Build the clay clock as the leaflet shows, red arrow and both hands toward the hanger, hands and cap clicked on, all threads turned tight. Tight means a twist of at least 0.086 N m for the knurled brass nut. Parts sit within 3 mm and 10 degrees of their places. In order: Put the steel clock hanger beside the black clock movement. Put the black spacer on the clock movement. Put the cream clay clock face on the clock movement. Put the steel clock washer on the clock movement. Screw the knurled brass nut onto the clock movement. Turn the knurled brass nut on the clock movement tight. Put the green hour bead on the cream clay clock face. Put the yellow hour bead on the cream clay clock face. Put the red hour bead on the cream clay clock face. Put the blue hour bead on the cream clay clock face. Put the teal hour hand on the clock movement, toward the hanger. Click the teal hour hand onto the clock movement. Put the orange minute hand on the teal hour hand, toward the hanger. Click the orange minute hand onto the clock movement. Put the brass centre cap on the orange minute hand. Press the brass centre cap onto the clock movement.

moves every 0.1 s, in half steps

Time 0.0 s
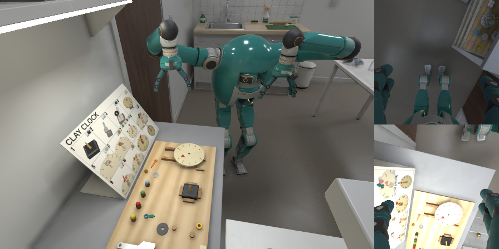C537 R479591443500600500600500509126t500425646i512574647m488574647e455565506 L596601441500600499400500491126t500575645i512426647m488426647e668559461

hold
B500501499
B501502495
B502505490
B503507485
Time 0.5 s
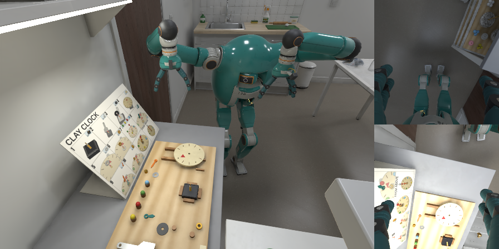C537 R478591445500600500600500508126t500425646i512574647m488574647e456565508 L596601441500600499400500492126t500575645i512426647m488426647e667559459

B504510480
B505512475
B506515471
B507517466
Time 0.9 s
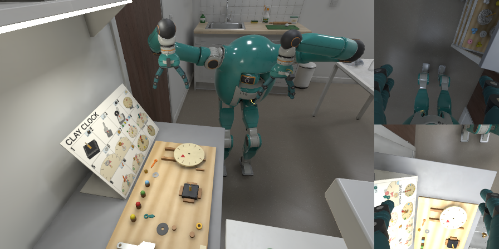C537 R477591450500600500600500502126t500425646i512574647m488574647e458565516 L593601439500600499400500498126t500575645i512426647m488426647e666559452

B508519461
B509521457
B510523453
B511525449
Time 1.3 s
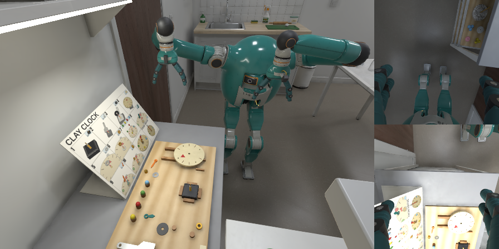C537 R474591461500600500599500490126t500425646i512574647m488574647e464565529 L589601437500600500401500510126t500575645i512426647m488426647e662559440

B512526445
B513528441
B514530437
B515532434
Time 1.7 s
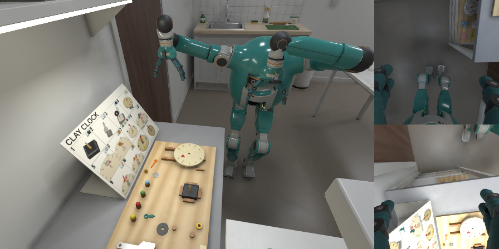C537 R472591479500600500596500471126t500425646i512574647m488574647e474565546 L580601433500600500404500529126t500575645i512426647m488426647e654559424

B515533432
B516534429
B516535426
B517536424
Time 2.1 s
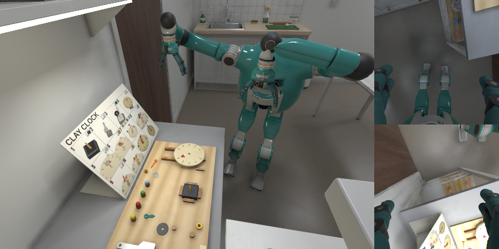C537 R475591499500600500587500451126t500425646i512574647m488574647e491565565 L571601431500600500413500549126t500575645i512426647m488426647e640559407

B517537423
B518538421
B518538420
B518539419
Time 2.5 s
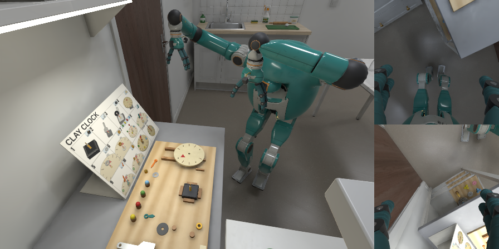C537 R483591520500600500573500432126t500425646i512574647m488574647e513565580 L560601432499600500426500568126t500575645i512426647m488426647e622559392

B519539418
B519539418
B519539418
B519540417
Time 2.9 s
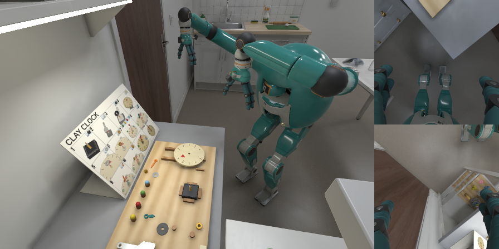C537 R495591540500600500555500416126t500425646i512574647m488574647e540565590 L549601435500600500445500584126t500575645i512426647m488426647e599559381

B518539418
B518539418
B518538420
B518538421
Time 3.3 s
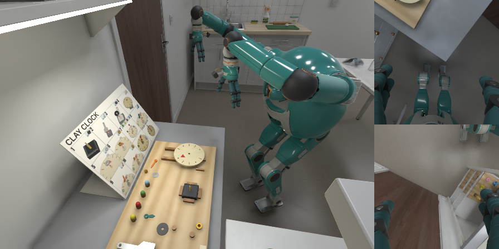C537 R513591555500600500533500405126t500425646i512574647m488574647e568565594 L539601441500600500467500594126t500575645i512426647m488426647e574559376

B517537424
B517536426
B516534428
B516533430
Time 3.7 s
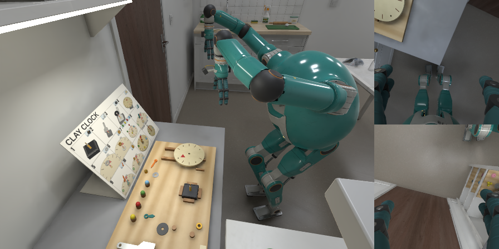C537 R531591565500600500511500401126t500425646i512574647m488574647e594565590 L531601448500600500489500599126t500575645i512426647m488426647e551559377

B515532434
B514531436
B513529440
B512527442
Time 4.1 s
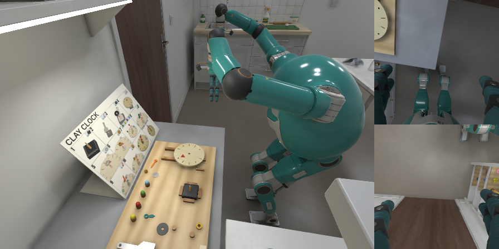C537 R547591570500600500493500400126t500425646i512574647m488574647e615565583 L526601455500600500506500600126t500575645i512426647m488426647e532559382

B511525447
B510524451
B510522455
B509520459
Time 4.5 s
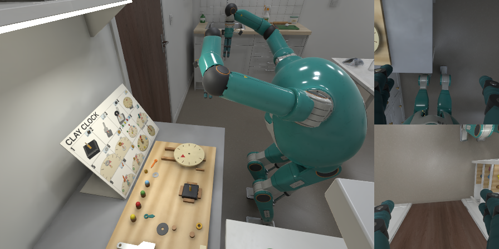C537 R563591572500600500476500403126t500425646i512574647m488574647e630565575 L523601462500600500523500597126t500575645i512426647m488426647e518559389

B508518463
B506516468
B505513473
B504511477
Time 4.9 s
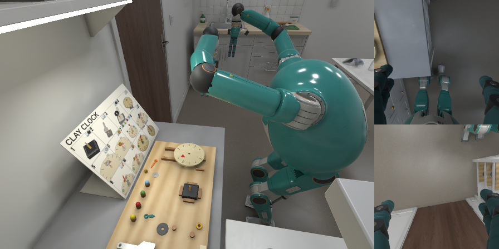C537 R572591572500600500467500406126t500425646i512574647m488574647e639565568 L522601466500600501533500594126t500575645i512426647m488426647e510559394

B504509482
B503506488
B501504493
hold
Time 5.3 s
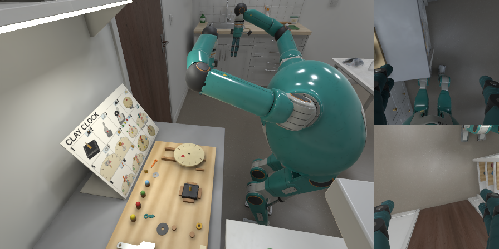C537 R576591572500600500463500407126t500425646i512574647m488574647e643565565 L521601468500600501537500593126t500575645i512426647m488426647e506559396

hold
hold
hold
hold
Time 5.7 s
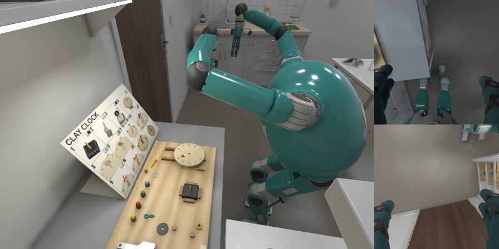C537 R576591572500600500463500407126t500425646i512574647m488574647e643565565 L521601468500600501537500593126t500575645i512426647m488426647e506559396

hold
hold
hold
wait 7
L493504481t500495500i500505500m500505500
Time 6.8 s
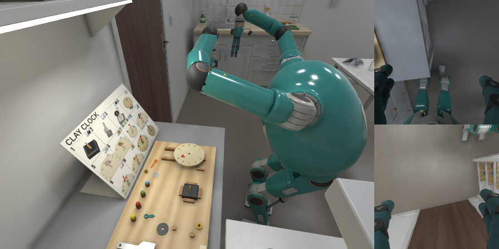C537 R576591572500600500463500407126t500425646i512574647m488574647e643565565 L521601468500600501537500593126t500575645i512426647m488426647e506559396

L486510457t500488500i500512500m500512500
L477516432500498500500t500488500i500512500m500512500
L470520413t500490500i500511500m500511500
L465524400500498500500t500493500i500511500m500511500
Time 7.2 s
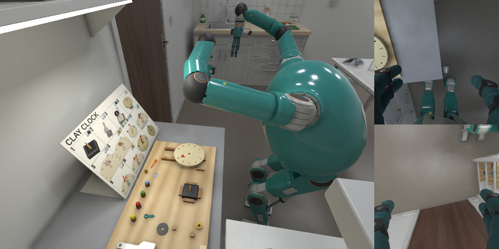C537 R576591572500600500463500407126t500425646i512574647m488574647e643565565 L517604455499600501536499593106t500562646i512439647m488439647e504561382

L463524396499496498500t500495500i500511500m500511500
L463524396499496498500t500495500i500511500m500511500
L465524397499496498500t500494499i500511498m500511498e521510389
L464524395498496501500t500492500i500511494m500511494
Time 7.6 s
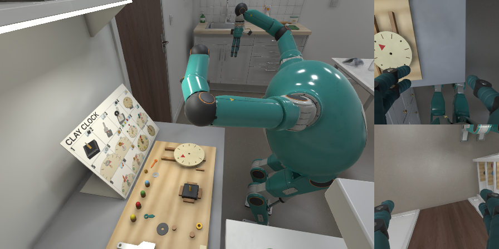C537 R576591572500600500463500407126t500425646i512574647m488574647e643565565 L508610430500600501533499594082t500554646i512455646m488455646e506565358

L464522395498496501500t500492499i500512488m500512488
L463524396t500491498i500512486m500512486
L463524396499496498500t500491495i500504493m500504493
L464524395499496498500t500491492i500503495m500503495
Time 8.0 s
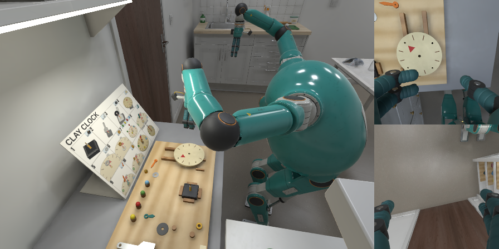C537 R576591572500600500463500407126t500425646i512574647m488574647e643565565 L501615410500600501531499595060t500544644i512467633m488467633e515567337

L464524395500496500500t500490488
L464522398498496501500t500496494
L464522398498496501500t500498495
L463524396500496500500t500498496
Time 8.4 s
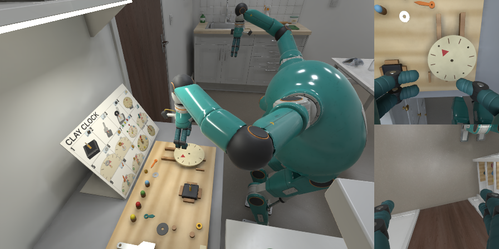C537 R576591572500600500463500407126t500425646i512574647m488574647e643565565 L493620387500600500528500596050t500536634i512469631m488469631e529566321

L463524396500496500500t500497496i500499500m500499500
L464524395500496500500t500497501i500503499m500503499
L464524395498496501500t500500502i500500499m500500499
L464524395498494501500t500498499i500501499m500501499
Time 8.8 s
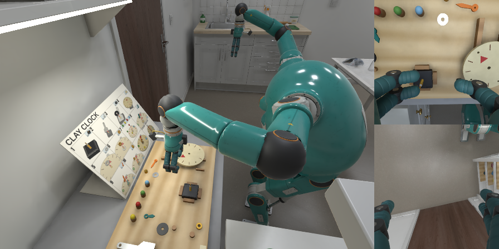C537 R576591572500600500463500407126t500425646i512574647m488574647e643565565 L484626362500600500525500597047t500533632i512470630m488470630e540564314

L463522396t500499497i500499500m500499500
L463524396500496500500
L463524396500496500500
L464524395498496501500
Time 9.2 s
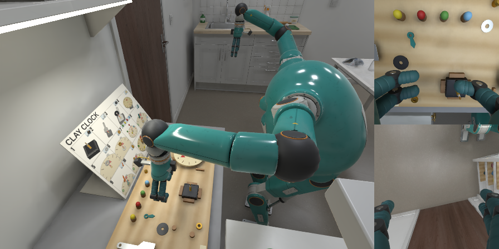C537 R576591572500600500463500407126t500425646i512574647m488574647e643565565 L476631339501600501522499598046t500532629i512469630m488469630e544562312

L463522396499496503500
L464524398499496503500
L463524396498496501500
L466522401
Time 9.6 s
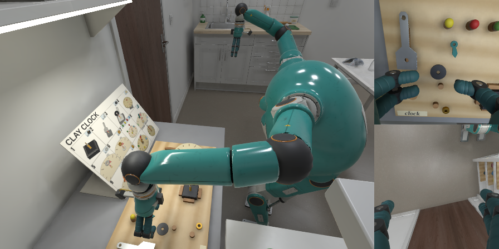C537 R576591572500600500463500407126t500425646i512574647m488574647e643565565 L468636317500600501519499598046t500532629i512469630m488469630e542564312

L468520412498498501500
L476516433
L485510456
L492504479
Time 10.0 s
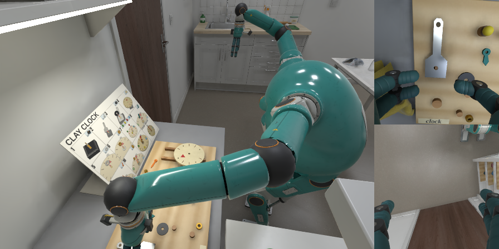C537 R576591572500600500463500407126t500425646i512574647m488574647e643565565 L463639304500600500518500598046t500532629i512469630m488469630e537569314

hold
hold
hold
L500500500
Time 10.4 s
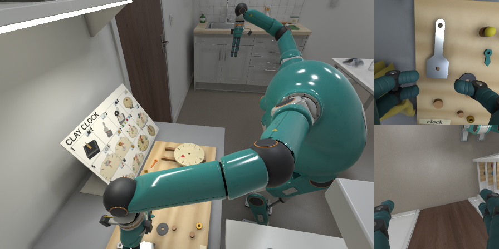C537 R576591572500600500463500407126t500425646i512574647m488574647e643565565 L463639304500600500518500598046t500532629i512469630m488469630e537570314

L500512500
L498530501
L497548502
L497558502
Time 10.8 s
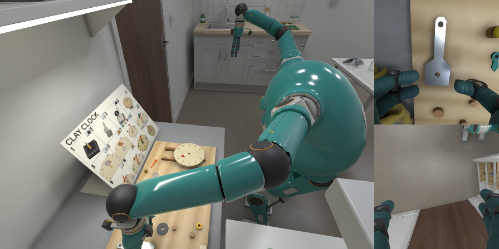C537 R576591572500600500463500407126t500425646i512574647m488574647e643565565 L463646304500600500518500598046t500532629i512469630m488469630e536571314

L498552501
L500534500
L500516500
hold
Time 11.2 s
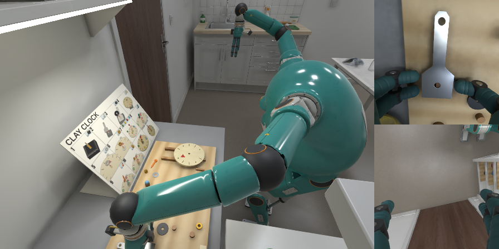C537 R576591572500600500463500407126t500425646i512574647m488574647e643565565 L463653304500600500518500598046t500532629i512469630m488469630e534574315

L500502500
Lt500494500i500504500m500504500
Lt500493500i500505500m500505500
hold
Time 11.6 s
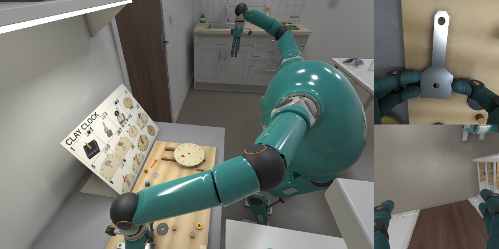C537 R576591572500600500463500407126t500425646i512574647m488574647e643565565 L463653304500600500518500598039t500528629i512472630m488471630e534574315

Lt500501500i500500501m500500501
Lt500498499i500502499m500502499
hold
Lt500497499i500503499m500503499
Lt500497499
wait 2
L500494500
L500484500
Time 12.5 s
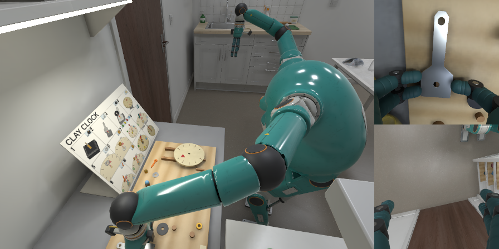C537 R576591572500600500463500407126t500425646i512574647m488574647e643565565 L463652304500600500518500598037t500527629i512473630m488473630e534574315

L502470503m500503499
L508456509t500497499i500502499
L526448527i500503499m500503499
L542452547t500496499m500504499
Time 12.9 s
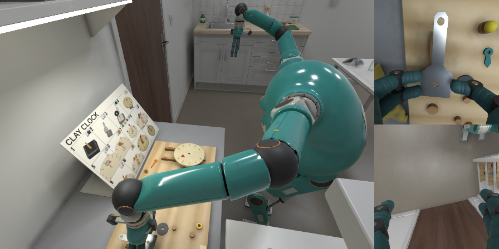C537 R576591572500600500463500407126t500425646i512574647m488574647e643565565 L466643308500600500518500598037t500527629i512473630m488473630e538569313

L557468563t500495499i500504499
L565484573t500494498i500505499m500505499
L569496575
L569500575t500493497i500506498m500506498
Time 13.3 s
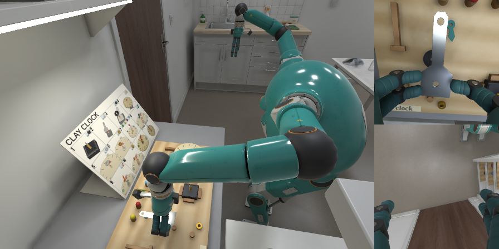C537 R576591572500600500463500407126t500425646i512574647m488574647e643565565 L480639324499600499518501598036t500527629i512473631m488473631e550559310

L569500575m500507498e538476493
L566500574t500492497i500507498
L562500570
L556500562
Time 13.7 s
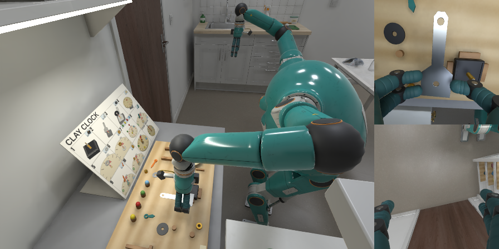C537 R576591572500600500463500407126t500425646i512574647m488574647e643565565 L493639337499600499518501598036t500527629i512473631m488473631e557554309

L542500547
L528500530
L512500516
hold
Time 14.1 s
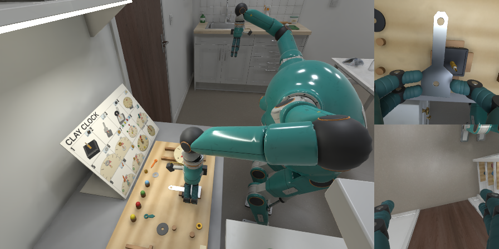C537 R576591572500600500463500407126t500425646i512574647m488574647e643565565 L499639345500600500518500598036t500527629i512473631m488473631e559552309

L500500500
hold
L500500500
L496500509500498500500
L491502520
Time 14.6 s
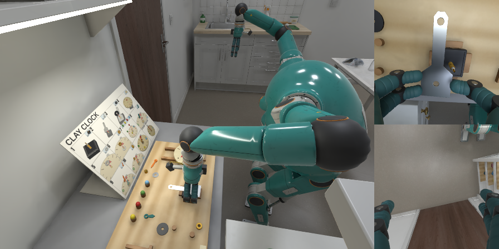C537 R576591572500600500463500407126t500425646i512574647m488574647e643565565 L499639346500600500517500598036t500527629i512473631m488473631e559552309

L490504525
L490502525
L490502525500498500500
L490506522
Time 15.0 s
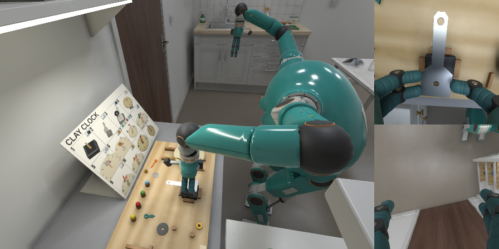C537 R576591572500600500463500407126t500425646i512574647m488574647e643565565 L496640352500600500517500599036t500527629i512473631m488473631e554555310

L494516513
L498522504
L500520500
L500512500
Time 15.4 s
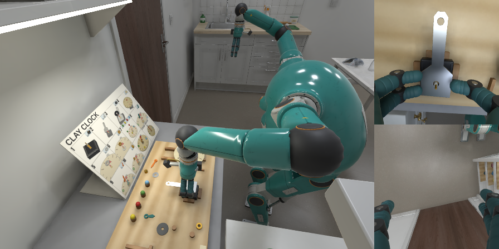C537 R576591572500600500463500407126t500425646i512574647m488574647e643565565 L496644353500600500516500599036t500527629i512473631m488473631e551557310

L500508500
L500506500
L500504500
hold
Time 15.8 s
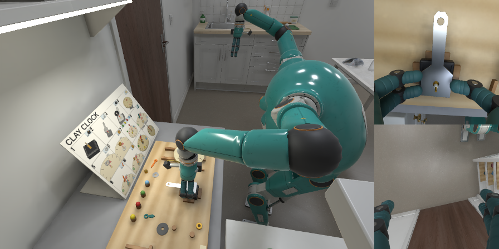C537 R576591572500600500463500407126t500425646i512574647m488574647e643565565 L496645353500600500516500599036t500527629i512473631m488473631e551557310

hold
hold
L500512500
L500524500
L500524500
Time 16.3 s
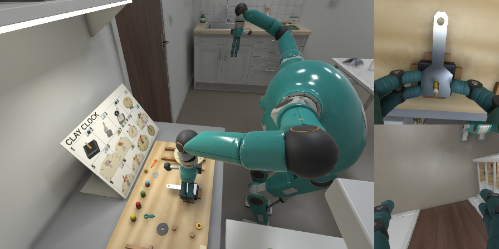C537 R576591572500600500463500407126t500425646i512574647m488574647e643565565 L496648353500600500516500599036t500527629i512473631m488473631e550558310

L500516500t500494498i500505498m500505498
Lt500498499i500502499m500502499
Lt500501500i500499501m500499501
Lt500502500i500497501m500497501
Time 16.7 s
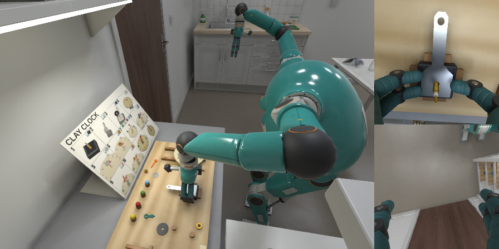C537 R576591572500600500463500407126t500425646i512574647m488574647e643565565 L496649353500600500516500599037t500527629i512473630m488473630e549559310

L500504500t500504500i500496500m500496500
hold
Li500496501m500496501
Lt500502500i500496501m500496501
Lt500502501i500496502m500496502
Li500496502m500495502
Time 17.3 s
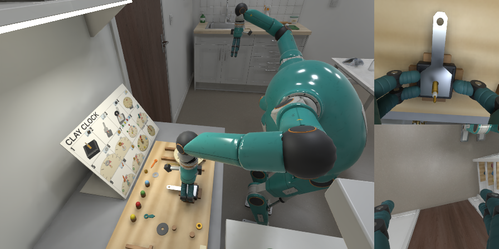C537 R576591572500600500463500407126t500425646i512574647m488574647e643565565 L496649353500600500516500599044t500532630i512470630m488470630e549559310

Li500496502
Lt500499500i500496502
Li500496502m500496502
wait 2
L501486497
L500466496t500499500i500498501m500499501
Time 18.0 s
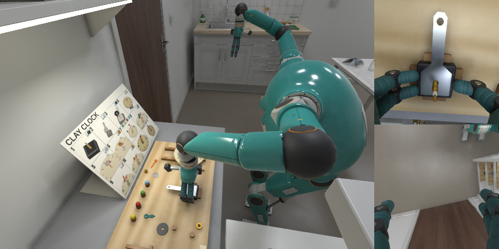C537 R576591572500600500463500407126t500425646i512574647m488574647e643565565 L496649353500600500516500599045t500531630i512468631m488468631e550558310

L487450482t500497499i500503499m500503499
L475450463500496500500t500494498i500507498m500507498
L460470442500490500500t500499500i500501500m500501500
L449494428502486499500t500502501i500501500m500502500
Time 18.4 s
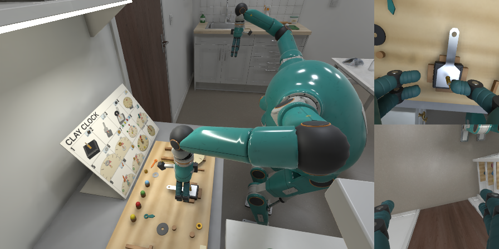C537 R576591572500600500463500407126t500425646i512574647m488574647e643565565 L491639345499600500513500599039t500527629i512471631m488471631e553556310

L444506419502482499500
L446510418500482500500t500502500
L450508425498482501500
L455508434498480501500
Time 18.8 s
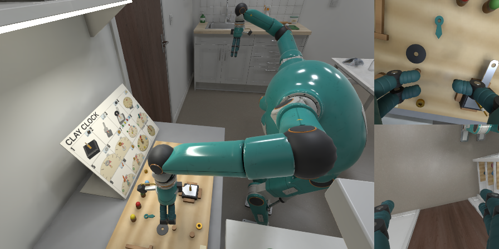C537 R576591572500600500463500407126t500425646i512574647m488574647e643565565 L481641330500600501502499600042t500530630i512470631m488471631e549559311

L465506446498484501500
L475506463498488501500
L487502482
hold
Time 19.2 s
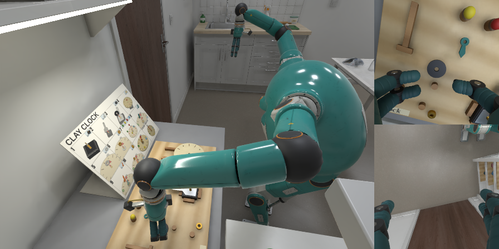C537 R576591572500600500463500407126t500425646i512574647m488574647e643565565 L474642320500600501490499600042t500530629i512470631m488471631e545562311

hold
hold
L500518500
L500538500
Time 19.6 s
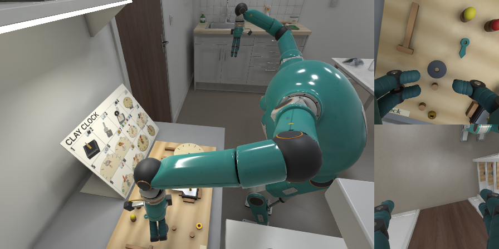C537 R576591572500600500463500407126t500425646i512574647m488574647e643565565 L474642320500600500491500600042t500530629i512470631m488471631e545562311

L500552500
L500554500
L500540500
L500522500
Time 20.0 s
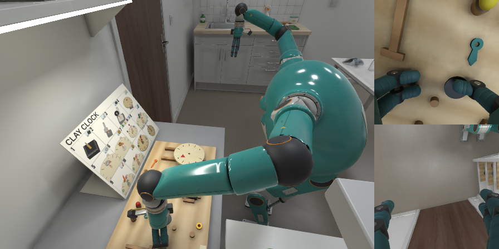C537 R576591572500600500463500407126t500425646i512574647m488574647e643565565 L474653320500600500491500600042t500530629i512470631m488471631e543566311

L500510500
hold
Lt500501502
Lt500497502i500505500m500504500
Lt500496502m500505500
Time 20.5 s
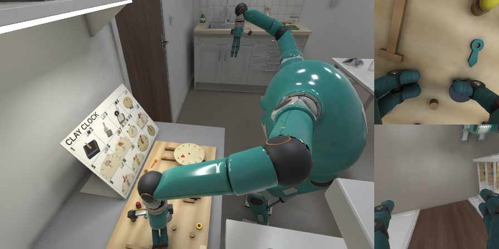C537 R576591572500600500463500407126t500425646i512574647m488574647e643565565 L474654320499600501490499600040t500529628i512471631m488472631e542566311

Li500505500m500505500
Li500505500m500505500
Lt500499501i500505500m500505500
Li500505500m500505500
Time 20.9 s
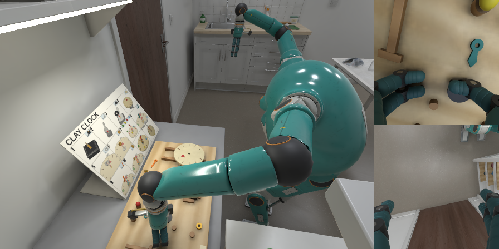C537 R576591572500600500463500407126t500425646i512574647m488574647e643565565 L473654320499600501491499600030t500525628i512477631m488477631e542566311

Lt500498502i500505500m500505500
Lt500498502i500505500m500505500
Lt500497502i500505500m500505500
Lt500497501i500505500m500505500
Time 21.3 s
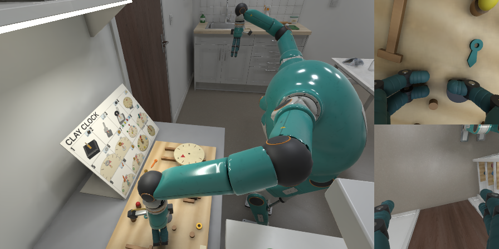C537 R576591572500600500463500407126t500425646i512574647m488574647e643565565 L473654320499600501491499600023t500523628i512483631m488483631e542566311

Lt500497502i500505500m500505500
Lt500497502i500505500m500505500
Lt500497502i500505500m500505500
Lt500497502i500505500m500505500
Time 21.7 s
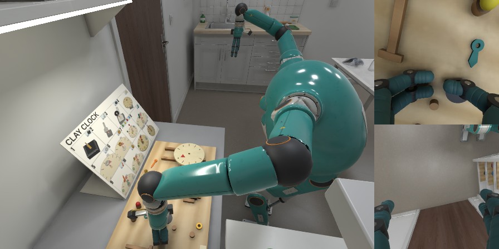C537 R576591572500600500463500407126t500425646i512574647m488574647e643565565 L473654320499600501490499600011t500517628i512488631m488489631e542566311

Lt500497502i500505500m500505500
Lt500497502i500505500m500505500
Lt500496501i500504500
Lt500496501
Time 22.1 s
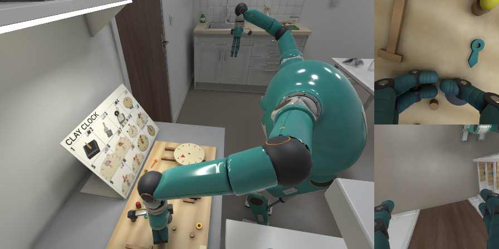C537 R576591572500600500463500407126t500425646i512574647m488574647e643565565 L474654320499600500490499600000t500512629i512495631m488495631e542566311

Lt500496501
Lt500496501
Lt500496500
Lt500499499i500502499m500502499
